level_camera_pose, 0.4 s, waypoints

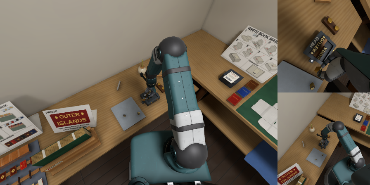R 54 827 467, -51 74 -44, 74 63 22, 5, tips 15 32 124, 16 60 125, 7 44 65. Base. Head -2 58. Camera 923, 0 85 53, 100 0 0
R514707367449574456574563522005t500500500i500500500m500500500 B500500500 E500500

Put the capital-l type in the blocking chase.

R523707376446579471580538454000t501506498i501495498
